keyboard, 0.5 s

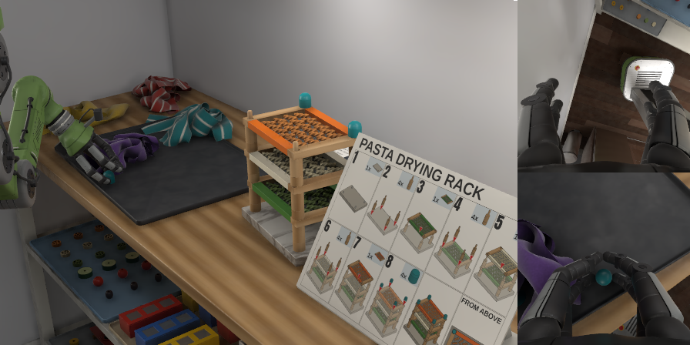R -387 771 1774, 62 79 3, 6 0 -100, 0, tips 18 -7 147, 18 6 147, -18 21 146, -18 -21 146. L -947 736 1898, 0 100 0, 81 0 -58, 126, tips 18 74 147, 18 -74 147, -18 -74 147, -18 74 147. Base. Camera 803, -2 41 91, 100 5 0

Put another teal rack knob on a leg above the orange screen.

R> d6 r64 s2 thumb 0 3 -2 index 0 -4 -3 middle 0 -6 -1 ring 0 5 -1
